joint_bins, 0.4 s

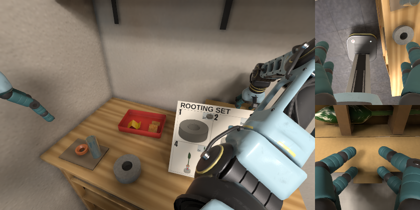R joints 28 131 -90 74 -35 46 96, 75 -791 154, 5 -26 -96, 98 21 0, 32, tips 19 -24 131, 19 24 131, -19 24 131, -19 -24 131. L joints 130 -12 -110 44 -44 101 -37, 469 -75 371, 0 0 -100, 0 -100 0, 112, tips 19 66 131, 19 -66 131, -19 -66 131, -19 66 131. Torso joints 645. Base. Head -55 35. Camera 102 -76 582, 47 -67 -58, -82 -57 0

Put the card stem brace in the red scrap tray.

127 128 128 129 128 127 128 75 128 128 128 128 128 128 128 128 128 128 128 128 128 128 128 128 128 128 128 255 128 128 128 128 128 128 128 128 128 128 128 128 128 128 128 128 128 128
